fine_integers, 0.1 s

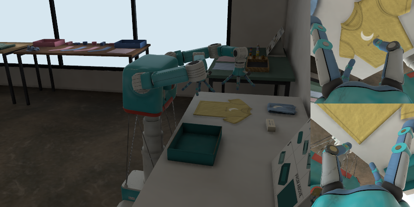R 312 10 153, 0 -1 -100, 6 -100 1, 62, tips 0 -40 124, 95 0 110, 0 36 123, -96 0 108. L 535 154 161, -2 1 -100, 3 -100 -1, 63, tips 0 41 123, 95 0 110, 0 -36 123, -96 0 109. Base. Camera 700 -1790 781, -33 88 -35, 94 34 -4
31182,959,15331,31339,1009,-4,6244,0,-4031,12361,9469,0,10998,0,3552,12332,-9647,0,10832,53533,15400,16106,-31296,-424,260,6334,0,4102,12330,9511,0,10961,0,-3572,12321,-9623,0,10854,0,0,0

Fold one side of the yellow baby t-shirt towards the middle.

30776,1968,14041,31357,900,-31,5161,0,-3574,12304,9544,0,10875,0,3023,12229,-9550,0,10879,54696,13531,15035,-31301,-414,177,4510,0,3436,12229,9527,0,10897,0,-2804,12119,-9537,0,10891,0,-1,2
